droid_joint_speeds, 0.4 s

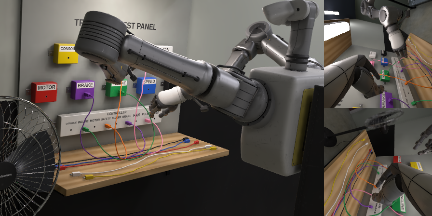R joints 106 46 -118 127 11 -52 61, 607 6 187, 69 -19 -70, 28 96 1, 10, tips 16 33 135, 17 69 136, 7 48 79, -11 43 71. L joints 101 92 -108 129 4 -7 52, 609 200 341, 73 -12 -67, -15 93 -32, 10, tips 16 -33 134, 16 -69 136, 7 -48 79, -11 -44 71. Torso joints 754. Base. Camera -646 1217 588, 70 -69 -21, -68 -72 10

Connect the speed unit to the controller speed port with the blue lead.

[-0.03, 0.14, -0.10, 0.27, 0.26, -0.73, 0.33, 0.91, 0.000, 0.000, 0.000, 0.000, 0.000, 0.000, 0.000, -0.003, 0.003, 0.000, 0.000, 0.000, -0.03, -0.04, -0.27, 0.34, 0.07, -1.15, 0.18, 0.91, 0.000, 0.000, 0.000, 0.000, 0.000, 0.000, 0.000, 0.002, 0.001, 0.000, 0.000, 0.000, 0.003, 0.000, 0.000, 0.000]
